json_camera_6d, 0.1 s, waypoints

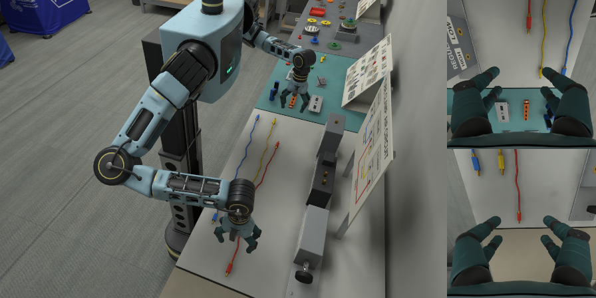R 40 262 839, 0 67 74, 93 27 -25, 65, tips 19 -40 131, 19 42 131, -19 42 131, -19 -42 131. L 310 -193 1277, -3 71 70, -93 -28 24, 66, tips 19 40 131, 19 -42 131, -19 -42 131, -19 42 131. Base. Camera 949, 2 -69 -72
{"right": {"position": [0.040, 0.262, 0.839], "rotation": [0.368, -0.686, 0.627, 0.930, 0.272, -0.247], "gripper": 0.065, "thumb": [0.019, -0.040, 0.131], "index": [0.019, 0.042, 0.131], "middle": [-0.019, 0.042, 0.131], "ring": [-0.019, -0.042, 0.131]}, "left": {"position": [0.310, -0.193, 1.277], "rotation": [-0.370, 0.646, -0.667, -0.929, -0.281, 0.243], "gripper": 0.066, "thumb": [0.019, 0.040, 0.131], "index": [0.019, -0.042, 0.131], "middle": [-0.019, -0.042, 0.131], "ring": [-0.019, 0.042, 0.131]}, "base": [0.000, 0.000, 0.000]}

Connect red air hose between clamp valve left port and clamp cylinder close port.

{"right": {"position": [0.021, 0.300, 0.881], "rotation": [0.369, -0.690, 0.623, 0.929, 0.270, -0.252], "gripper": 0.032, "thumb": [0.019, -0.024, 0.131], "index": [0.019, 0.024, 0.131], "middle": [-0.019, 0.024, 0.131], "ring": [-0.019, -0.024, 0.131]}, "left": {"position": [0.250, -0.111, 1.264], "rotation": [-0.380, 0.643, -0.665, -0.925, -0.282, 0.256], "gripper": 0.032, "thumb": [0.019, 0.024, 0.131], "index": [0.019, -0.024, 0.131], "middle": [-0.019, -0.024, 0.131], "ring": [-0.019, 0.024, 0.131]}, "base": [0.001, 0.000, 0.000]}
